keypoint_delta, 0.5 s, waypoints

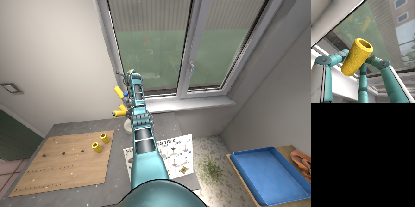R -163 392 741, 7 25 97, 87 -49 6, 29, tips 0 -48 154, 9 5 154, -9 5 154. Base. Head 8 43. Camera 851, 0 68 73, 100 0 0

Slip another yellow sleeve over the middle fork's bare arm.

R567527520503573456486628439t500518497i490494495m511494494 B500500500 E500500
